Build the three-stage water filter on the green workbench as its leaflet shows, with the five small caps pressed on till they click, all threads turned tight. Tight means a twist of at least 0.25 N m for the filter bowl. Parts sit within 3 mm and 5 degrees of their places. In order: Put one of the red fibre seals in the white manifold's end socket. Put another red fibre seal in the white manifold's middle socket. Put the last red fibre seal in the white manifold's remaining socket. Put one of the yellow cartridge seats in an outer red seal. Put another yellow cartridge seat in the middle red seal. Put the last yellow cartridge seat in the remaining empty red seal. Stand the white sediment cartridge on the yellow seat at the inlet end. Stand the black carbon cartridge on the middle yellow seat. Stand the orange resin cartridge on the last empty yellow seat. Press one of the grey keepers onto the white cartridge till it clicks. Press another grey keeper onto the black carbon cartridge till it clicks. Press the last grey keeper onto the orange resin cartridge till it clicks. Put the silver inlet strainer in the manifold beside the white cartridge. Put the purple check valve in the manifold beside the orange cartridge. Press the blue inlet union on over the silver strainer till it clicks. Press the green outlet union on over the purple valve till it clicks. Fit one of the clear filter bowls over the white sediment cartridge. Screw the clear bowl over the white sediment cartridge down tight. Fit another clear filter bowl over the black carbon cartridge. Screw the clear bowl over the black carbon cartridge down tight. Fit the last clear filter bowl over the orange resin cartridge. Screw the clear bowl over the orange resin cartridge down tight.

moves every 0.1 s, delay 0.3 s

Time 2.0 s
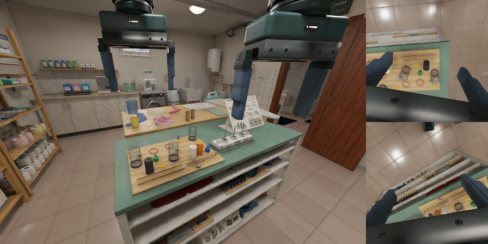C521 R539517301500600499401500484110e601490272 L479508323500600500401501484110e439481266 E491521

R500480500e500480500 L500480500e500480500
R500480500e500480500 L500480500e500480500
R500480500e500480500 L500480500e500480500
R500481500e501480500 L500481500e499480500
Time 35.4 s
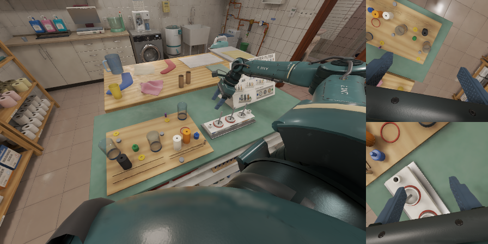C546 R543608388465593497492501600073e597539327 L441501307500600501418500443110e428473238 E466546

R469507487500481500500e481498513
R469508484500481500500
R469507481500481500500
R469508478500481500500
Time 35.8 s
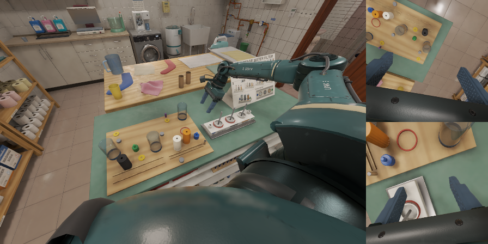C546 R531611384466593488467500595073e591538331 L441501307500600501418500443110e428473238 E466546

R470511477500481500500
R471514478501481500500
R473520479501482500500
R476525481500484500500
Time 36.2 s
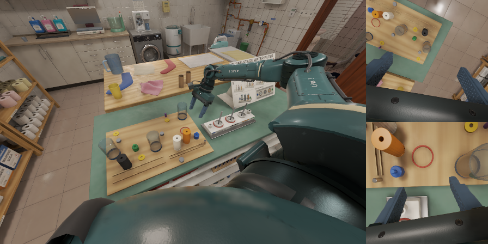C546 R518614376471593479442500581073e583538336 L441501307500600501418500443110e428473238 E466546

R484526487500490500500
R492522494500495500500e488507504
R497513497e492502503
R499504499
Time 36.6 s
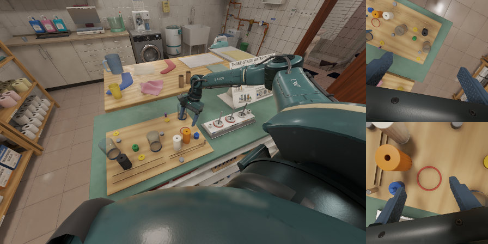C546 R506624367478594473423500564073e573542341 L441501307500600501418500443110e428473238 E466546

hold
hold
hold
hold
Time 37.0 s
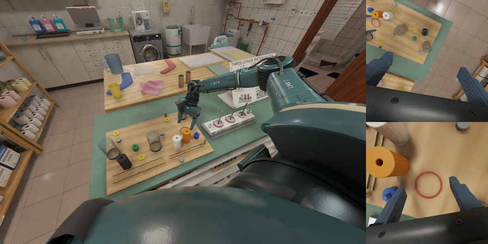C546 R506627367478594473422500563073e571543341 L441501307500600501418500443110e428473238 E466546

hold
R500501500
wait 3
R499509499
R498518497
R498521497
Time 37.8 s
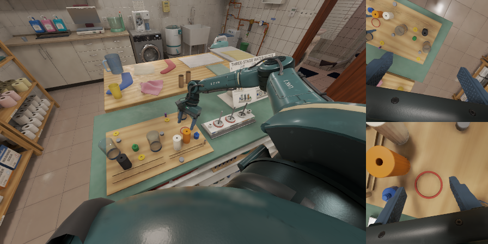C546 R506627367478594473422500563073e570543341 L441501307500600501418500443110e428473238 E466546

R499518499
R500513500
R500508500
R500504500
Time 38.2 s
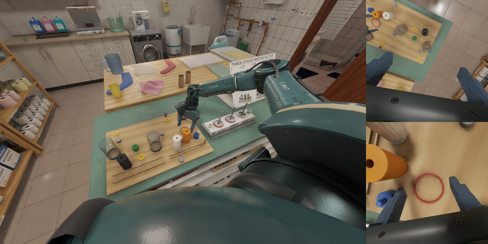C546 R505633366478594472422500563073e569545342 L441501307500600501418500443110e428473238 E466546

hold
hold
R500501500
R500500500500499501481
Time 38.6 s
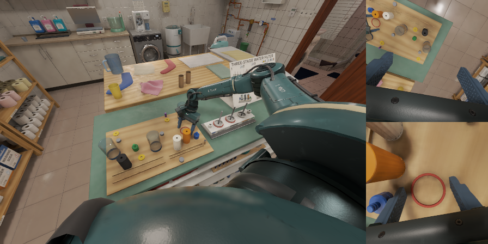C546 R505637366478594472422500563073e567548342 L441501307500600501418501443110e428473238 E466546

hold
hold
hold
hold
hold
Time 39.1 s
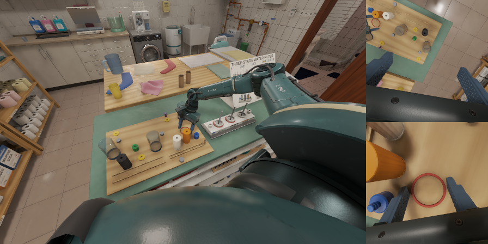C546 R505637366478593472422500562059e568548342 L441501307500600501418500443110e428473238 E466546

R500500500500500500496
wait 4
R500492500
R500481500
R502467500500501500500
R505457501500502500500
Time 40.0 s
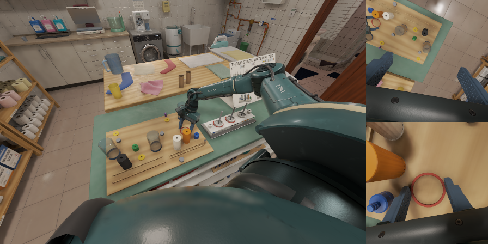C546 R505636366478593472422500562057e568547342 L441501307500600501418500443110e428473238 E466546

R511451501500504500500
R518452502500507500500e526481489
R526459503499511500500e530483485
R532467503499516500500e534490481
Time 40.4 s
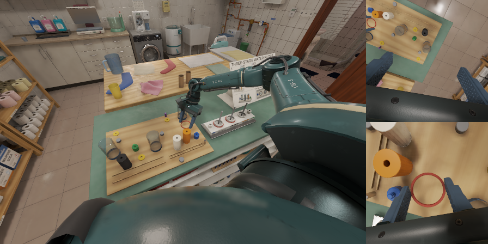C546 R507622366477594473423499564057e573542341 L441501307500600501418501443110e428473238 E466546

R539477504499518500500
R544484505499518500500
R548491505499519500500
R551495506500519499500
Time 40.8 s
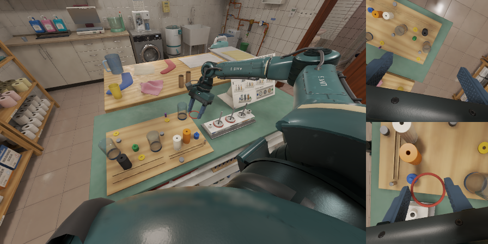C546 R518605367472594478437499577057e586536334 L441501307500600501418501443110e428473238 E466546

R553499506500518499500
R553500507500518500500
R553500507500518500500
R554500507500518500500
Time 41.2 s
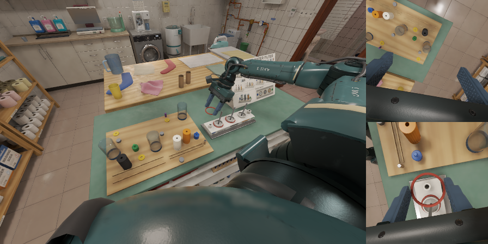C546 R539602369468594486460500592057e602538322 L441501307500600501418501443110e428473238 E466546

R554500508500518500500
R554500510499518500500
R553500514499518499500e506508486
R549501519500518499500e503505494
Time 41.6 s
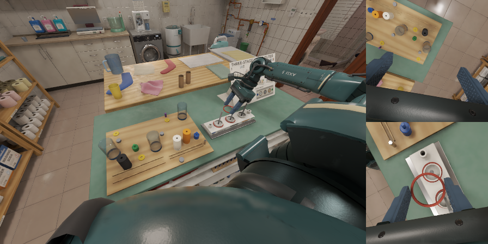C546 R563602372465593495487500599057e612542309 L441501307500600501418501443110e428473238 E466546

R539503529501519500500
R529508536500518500500
R517521533500516499500
R508534523501513499500
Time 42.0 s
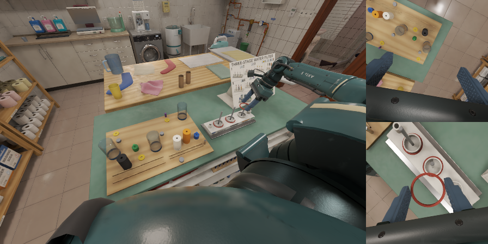C546 R584602379464593504514501599057e615544303 L441501307500600501418501443110e428473238 E466546

R503534512501508499500
R501526505
R500514502
hold
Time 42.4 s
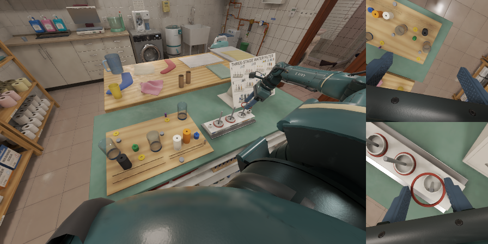C546 R591612390466593512535501594057e610541311 L441501307500600501418501443110e428473238 E466546

hold
R499500499
hold
hold
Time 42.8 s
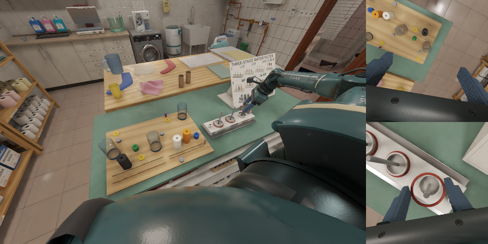C546 R591617391467594512536501593057e608541314 L441501307500600501418501443110e428473238 E466546

hold
hold
R499500500
hold
R499501500
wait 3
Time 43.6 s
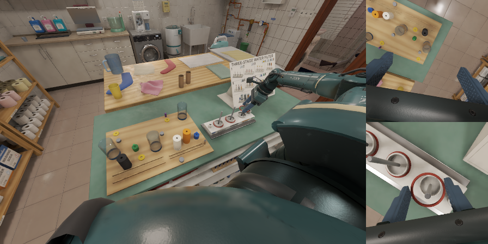C546 R591617391467594512536501593057e608541314 L441501307500600501418500443110e428473238 E466546

R501508500501500503500
R502516500502500505500
R502520501502500505500
R502520501502500505500
R501515500502500503500
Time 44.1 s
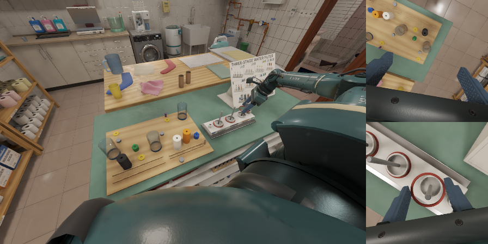C546 R591618391465593513536501593057e608541314 L441501307500600501418501443110e428473238 E466546

R501509500
R499504500
hold
R498501500
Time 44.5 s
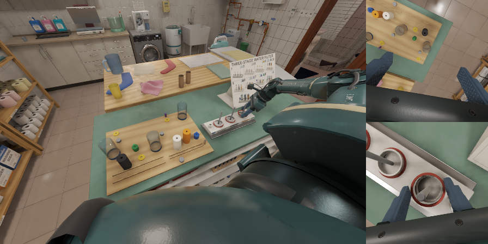C546 R591627391459590516536500593057e605542317 L441501307500600501418500443110e428473238 E466546

hold
R498502501499500499500
R498503500
R498504500498500497500
R499505500498500496500
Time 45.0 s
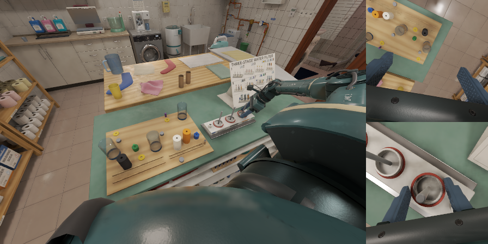C546 R591627391459590516536500593057e605542318 L441501307500600501418501443110e428473238 E466546

R499507500498499496500
R499507500498499497500
R499504500498500498500
hold
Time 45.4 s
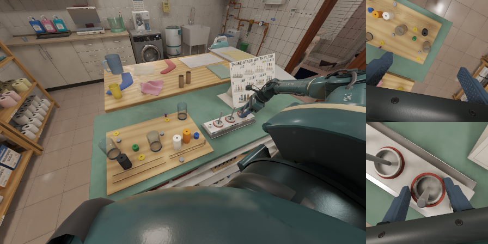C546 R591628392463592515537499593058e605542318 L441501307500600501418501443110e428473239 E466546

hold
hold
R500501500500500499510
hold
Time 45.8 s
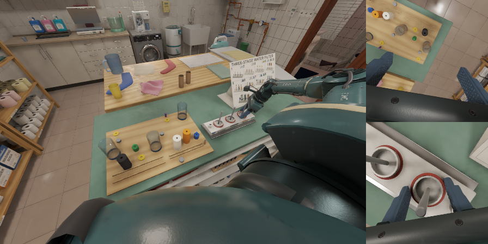C546 R591629392466593513536500593058e604542319 L441501307500600501418501443110e428473238 E466546

hold
hold
R499496500
R499488500
R500475500500500500500
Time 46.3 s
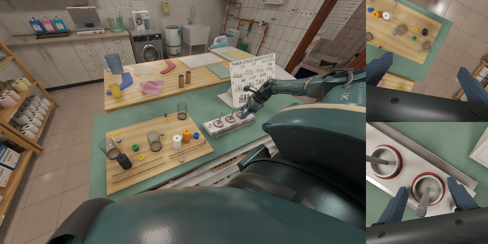C546 R591629392466593513536500593068e604542319 L441501307500600501418501443110e428473238 E466546

R500463500
R497455500
R493452500
R484459500
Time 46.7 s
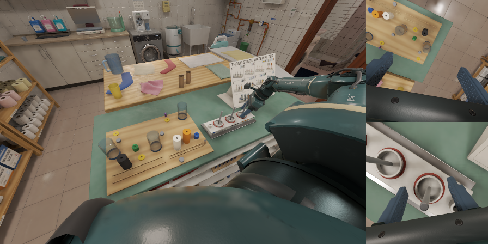C546 R591624391467593513536500593068e606542316 L441501307500600501418500443110e428473238 E466546

R471472500499500501500
R467485499
R472494499
R482499499
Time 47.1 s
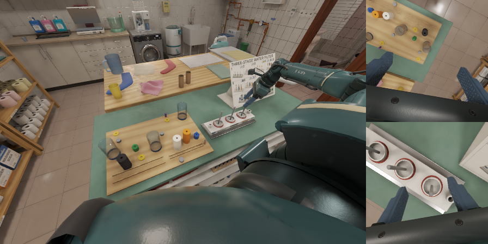C546 R588605391467593513536500593068e610541311 L441501307500600501418500443110e428473238 E466546

R491500500
hold
hold
hold
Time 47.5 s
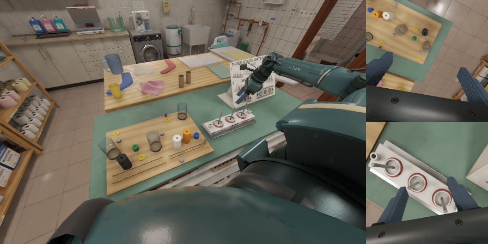C546 R576601391467593512536501593068e610541312 L441501307500600501418500443110e428473238 E466546

hold
hold
R501500500
hold
R501500500
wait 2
R487501500500501499479
R472502499499502497500
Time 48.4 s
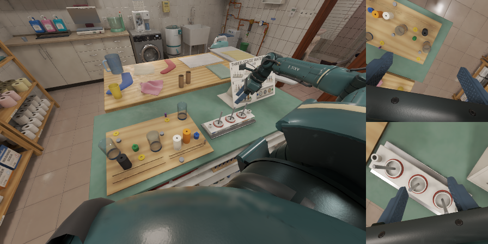C546 R576601391466593512536501593068e609541312 L441501307500600501418501443110e428473238 E466546

R457503498499503496500
R451504498498504496500
R447504498498505496500
R447504498498505495500
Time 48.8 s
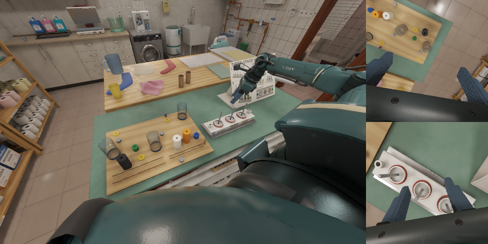C546 R568601391469594512538500592053e608540314 L441501307500600501418500443110e428473238 E466546

R447504498498504495500
R447504498498504496500e469492526
R447504497498504496500
R447503498498505495500
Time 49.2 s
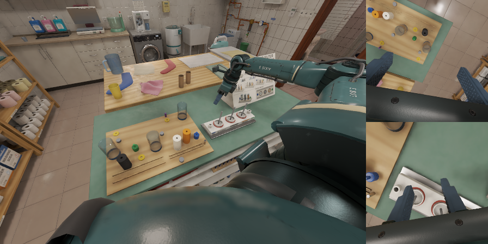C546 R546603390477597511545500590047e601539322 L441501307500600501418500443110e428473238 E466546

R448504497497505495500
R447503498497504496500
R448504498497504496500
R447504497498504496500
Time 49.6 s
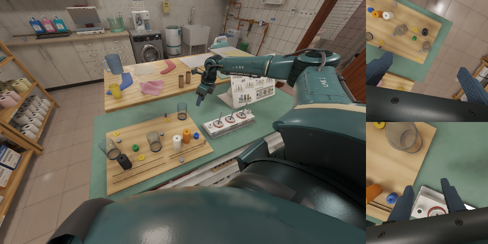C546 R523605390485598509550500586047e587537334 L441501307500600501418500443110e428473238 E466546

R447504497498505496500
R448506497497505496500e444500510
R451514498497505495500
R457523498497504495500
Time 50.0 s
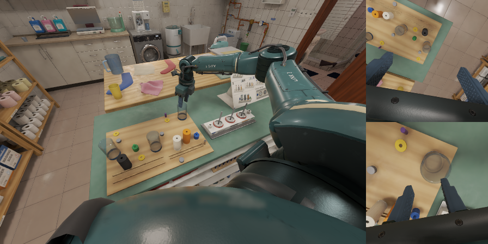C546 R498607389493600505557500582047e561536344 L441501307500600501418500443110e428473238 E466546

R470535498498503497500
R484541499499502499500
R495536501
R499526501
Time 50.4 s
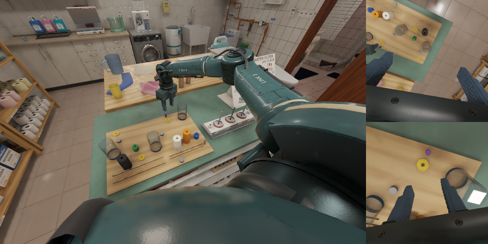C546 R480617388500600500562500579047e538541345 L441501307500600501418501443110e428473238 E466546

R500513500501500500500
R500505500
hold
hold
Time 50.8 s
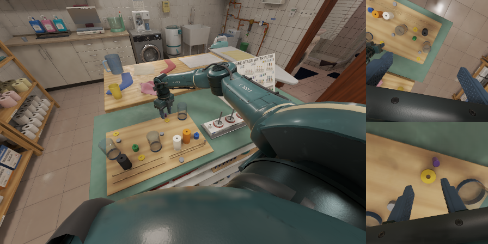C546 R478628388500600500562500578047e533548344 L441501307500600501418500443110e428473238 E466546

R501509501
R502518502
R502521502499500500500
R500518501
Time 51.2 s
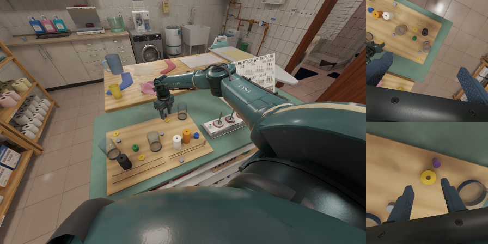C546 R478629388500600501562499578047e533548344 L441501307500600501418500443110e428473238 E466546

R500514500
R500509500
hold
R500501500
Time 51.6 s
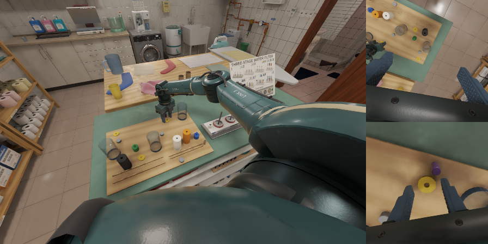C546 R479637389500600500562500578047e530553343 L441501307500600501418500443110e428473238 E466546

hold
hold
R500500500500500500481
hold
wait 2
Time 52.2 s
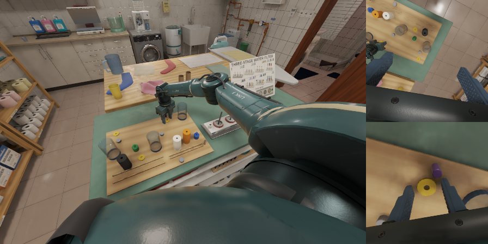C546 R479639389500600500562500578047e529555342 L441501307500600501418501443110e428473238 E466546

hold
hold
R500500500500500500496
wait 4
R500492500
R501483499
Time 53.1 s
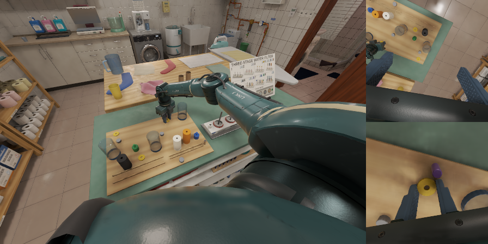C546 R479639389500600500563500578031e529555342 L441501307500600501418501443110e428473238 E466546

R505471495
R511464490500499500500
R521467481500497500500
R530476473499496500500
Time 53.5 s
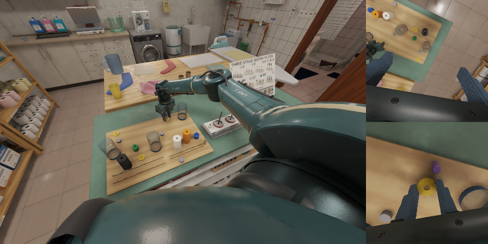C546 R479634388500600500562500578031e531553343 L441501307500600501418501443110e428473238 E466546

R538482474498496500500e550480500
R544485479499495500500
R548486485499495500500
R549485491499495500500
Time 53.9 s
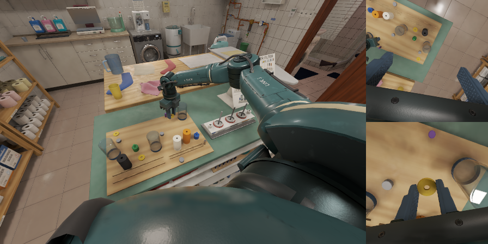C546 R489621380500600501559500581031e548542346 L441501307500600501418501443110e428473238 E466546

R549483495499494499500
R549483497499494499500
R549483499499494500500
R549482500499494500500
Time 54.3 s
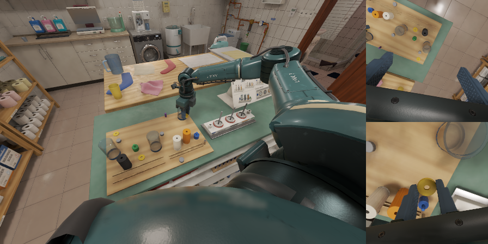C546 R512613374499600500551500586030e574536340 L441501307500600501418501443110e428473238 E466546

R549481501500494499500
R548482501500494499500
R546484501499495500500
R542485501499495500500
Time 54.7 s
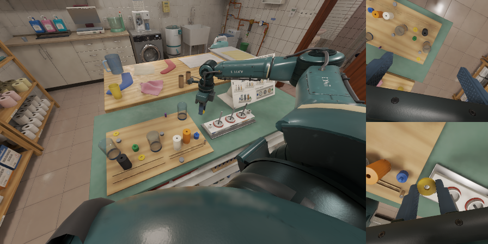C546 R530606373499600500544501590029e588536333 L441501307500600501418501443110e428473238 E466546

R533488500500496499500
R523491500500497499500
R512495500
hold
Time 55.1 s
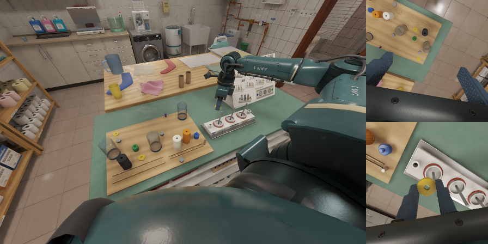C546 R549600373499600499537501593029e601537323 L441501307500600501418501443110e428473238 E466546

hold
hold
hold
R501510501
R503520502
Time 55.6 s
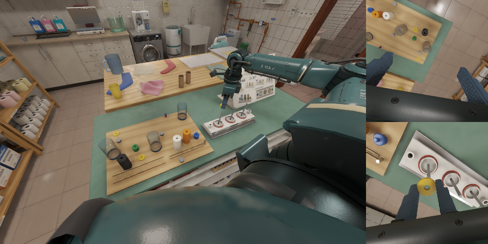C546 R553598373500600499535501594029e604538319 L441501307500600501418501443110e428473238 E466546

R503522501
R502519501
R500513501
R500508500
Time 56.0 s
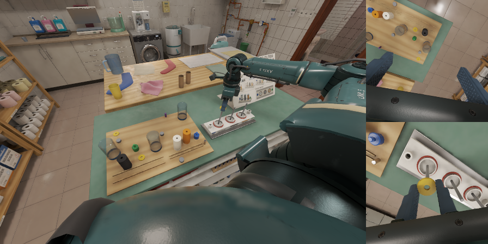C546 R554603373500600499536501593029e604539320 L441501307500600501418501443110e428473238 E466546

R500506500
R501506500
hold
R500501500
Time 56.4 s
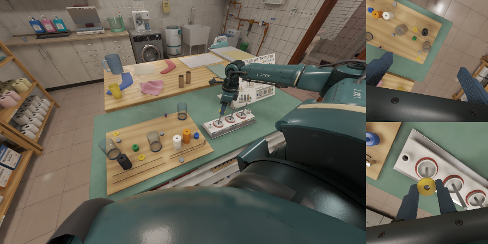C546 R554608374500600499535501593029e603539320 L441501307500600501418501443110e428473238 E466546

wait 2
R500511500
R501521500
R501527500
R500528500
